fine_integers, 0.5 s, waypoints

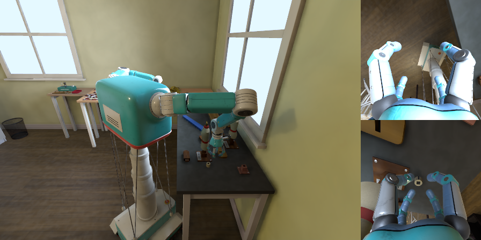R 315 -380 94, 1 -2 -100, -95 -32 0, 39, tips 0 -26 123, 26 0 123, 0 26 123, -26 0 123. L 420 300 213, 1 1 -100, 85 -52 0, 99, tips 0 56 123, 57 0 123, 0 -56 123, -56 0 123. Base. Camera -435 -794 754, 64 62 -45, 70 -72 1
31454,-38032,9426,25439,-18204,247,3887,0,-2648,12280,2568,0,12312,0,2579,12291,-2616,0,12347,41968,30046,21343,-27380,-15343,-170,9866,0,5608,12322,5663,0,12280,0,-5598,12294,-5584,0,12311,0,0,0

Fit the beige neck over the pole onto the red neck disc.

28458,-35730,6475,24888,-19061,361,3921,0,-2661,12334,2600,0,12322,0,2611,12301,-2649,0,12366,41985,30041,21338,-27380,-15342,-171,9924,0,5624,12320,5629,0,12284,0,-5604,12287,-5616,0,12308,21,0,0
